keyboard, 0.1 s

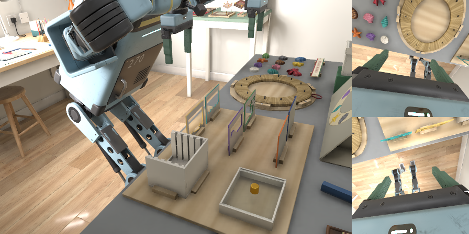R -3 258 874, 0 100 0, -48 0 -88, 110. L 294 263 1147, 0 100 0, -48 0 -88, 110. Base. Camera 474, -2 48 88, 100 5 0

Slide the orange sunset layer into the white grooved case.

R> d6 f1 s6 e2
